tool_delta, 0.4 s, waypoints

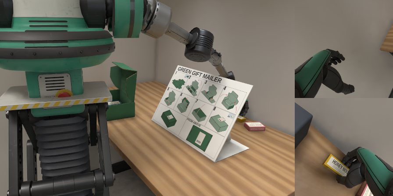R 452 468 1120, 0 99 -13, 84 7 54, 31, tips 16 21 124, 21 67 126, 4 67 125, -13 66 122, -28 64 109. L -626 46 1135, -25 93 27, 1 28 -96, 80, tips 15 1 124, 21 -94 125, 4 -94 125, -12 -95 122, -28 -95 107. Base. Camera 1265, 0 32 95, 100 -1 0

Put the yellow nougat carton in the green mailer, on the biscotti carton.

R499499495501500500485t500514497i499491498m500495499r500498499l500498500 L500500500500500500501t500500500i500500500m500500500r500501500l500500500 B500500500
